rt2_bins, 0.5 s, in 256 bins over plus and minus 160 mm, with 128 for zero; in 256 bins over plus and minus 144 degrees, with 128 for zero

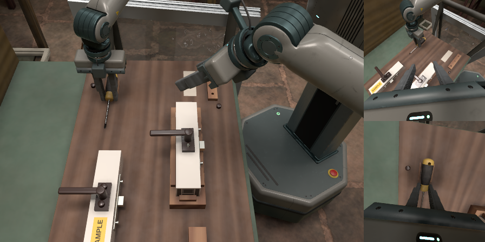R 769 -212 36, 0 0 -100, -87 49 0, 26. L 632 36 282, 21 -59 -78, -94 -34 0, 60. Base. Camera 905 453 790, -30 -51 -80, -87 49 2

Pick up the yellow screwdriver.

0 113 152 168 134 135 103 222 128 128 128 128 128 128 135 128 128 128
